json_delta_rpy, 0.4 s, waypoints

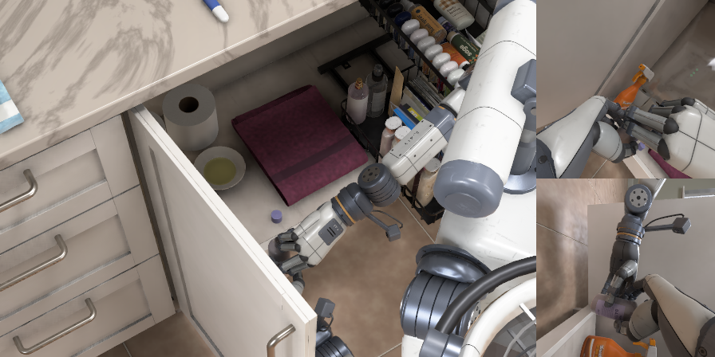R 368 3 139, 76 17 -63, -9 98 16, 32, tips 15 23 124, 24 71 126, 7 69 126, -10 43 56, -22 42 51. L 367 14 115, 34 -90 -28, -93 -36 -1, 35, tips 16 -21 124, 21 -71 125, 4 -71 125, -12 -68 122, -28 -69 110. Camera 41 672 1585, 24 -47 -85, -91 -42 -2

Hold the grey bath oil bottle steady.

{"right": {"position": {"x": 0.2, "y": 0.1, "z": 0.1}, "grip": 0.18, "thumb": {"thumb_x": 0.5, "thumb_y": 7.0, "thumb_z": -1.0}, "index": {"index_x": 0.0, "index_y": -4.0, "index_z": -1.0}, "middle": {"middle_x": 0.0, "middle_y": -3.8, "middle_z": -0.9}, "ring": {"ring_x": -0.2, "ring_y": 0.3, "ring_z": -0.1}, "little": {"little_x": 0.4, "little_y": 0.0, "little_z": -0.1}}, "left": {"position": {"x": -0.1, "y": -0.1, "z": 0.0}, "grip": 0.18, "thumb": {"thumb_x": 4.0, "thumb_y": -44.0, "thumb_z": -19.0}, "index": {"index_x": -1.5, "index_y": 27.2, "index_z": -9.1}, "middle": {"middle_x": 0.8, "middle_y": 14.5, "middle_z": -4.2}, "ring": {"ring_x": 0.0, "ring_y": 7.0, "ring_z": -2.0}, "little": {"little_x": 0.0, "little_y": 3.1, "little_z": 0.0}}}
